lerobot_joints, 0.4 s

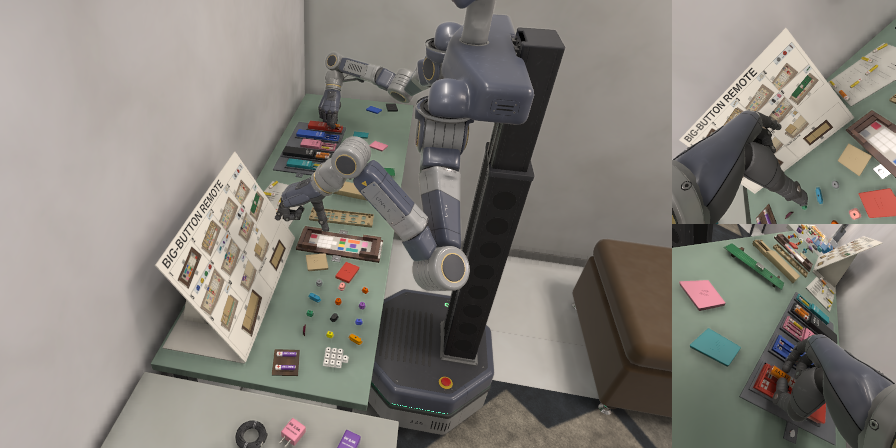R joints 59 60 -49 40 74 -106 -115, 465 -476 25, -1 0 -100, 1 100 0, 2, tips 18 34 106, 19 58 108, 7 45 64, -10 42 57, -22 42 52. L joints 94 50 -61 125 63 -94 5, 389 328 204, 1 0 -100, -99 10 -1, 72, tips 15 12 123, 15 -106 124, 6 -44 74, -10 -40 66, -22 -39 60. Torso joints 577. Base. Camera 164 1177 915, 13 -76 -63, -98 -19 3
{"right_j1.pos": 58.9, "right_j2.pos": 60.3, "right_j3.pos": -49.3, "right_j4.pos": 39.6, "right_j5.pos": 73.6, "right_j6.pos": -105.8, "right_j7.pos": -115.4, "right_grip.pos": 2, "right_thumb_x.pos": 18.1, "right_thumb_y.pos": 33.8, "right_thumb_z.pos": 106.4, "right_index_x.pos": 18.7, "right_index_y.pos": 57.6, "right_index_z.pos": 107.8, "right_middle_x.pos": 6.5, "right_middle_y.pos": 44.7, "right_middle_z.pos": 64.2, "right_ring_x.pos": -9.8, "right_ring_y.pos": 42.4, "right_ring_z.pos": 57.4, "right_little_x.pos": -21.5, "right_little_y.pos": 41.5, "right_little_z.pos": 51.9, "left_j1.pos": 93.7, "left_j2.pos": 50.5, "left_j3.pos": -61.1, "left_j4.pos": 125.4, "left_j5.pos": 62.7, "left_j6.pos": -93.9, "left_j7.pos": 4.6, "left_grip.pos": 75, "left_thumb_x.pos": 15.0, "left_thumb_y.pos": 12.4, "left_thumb_z.pos": 122.9, "left_index_x.pos": 15.5, "left_index_y.pos": -105.6, "left_index_z.pos": 123.7, "left_middle_x.pos": 6.0, "left_middle_y.pos": -43.9, "left_middle_z.pos": 74.4, "left_ring_x.pos": -10.3, "left_ring_y.pos": -39.9, "left_ring_z.pos": 65.7, "left_little_x.pos": -21.8, "left_little_y.pos": -38.7, "left_little_z.pos": 59.5, "t1.pos": 577.0, "forward.pos": 0.0, "left.pos": 0.0, "turn_left.pos": 0.0}

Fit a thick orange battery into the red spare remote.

{"right_j1.pos": 58.2, "right_j2.pos": 60.3, "right_j3.pos": -49.2, "right_j4.pos": 37.8, "right_j5.pos": 73.3, "right_j6.pos": -104.9, "right_j7.pos": -115.3, "right_grip.pos": 0, "right_thumb_x.pos": 18.2, "right_thumb_y.pos": 35.3, "right_thumb_z.pos": 105.9, "right_index_x.pos": 18.7, "right_index_y.pos": 55.6, "right_index_z.pos": 106.8, "right_middle_x.pos": 6.6, "right_middle_y.pos": 44.8, "right_middle_z.pos": 64.2, "right_ring_x.pos": -9.9, "right_ring_y.pos": 42.2, "right_ring_z.pos": 57.4, "right_little_x.pos": -20.7, "right_little_y.pos": 40.7, "right_little_z.pos": 52.4, "left_j1.pos": 93.7, "left_j2.pos": 50.4, "left_j3.pos": -61.1, "left_j4.pos": 125.5, "left_j5.pos": 62.7, "left_j6.pos": -93.9, "left_j7.pos": 4.6, "left_grip.pos": 75, "left_thumb_x.pos": 15.1, "left_thumb_y.pos": 12.4, "left_thumb_z.pos": 123.2, "left_index_x.pos": 15.2, "left_index_y.pos": -106.1, "left_index_z.pos": 123.4, "left_middle_x.pos": 6.0, "left_middle_y.pos": -43.9, "left_middle_z.pos": 74.3, "left_ring_x.pos": -10.4, "left_ring_y.pos": -40.0, "left_ring_z.pos": 65.7, "left_little_x.pos": -21.5, "left_little_y.pos": -38.6, "left_little_z.pos": 59.3, "t1.pos": 577.0, "forward.pos": -0.1, "left.pos": 0.0, "turn_left.pos": 0.0}
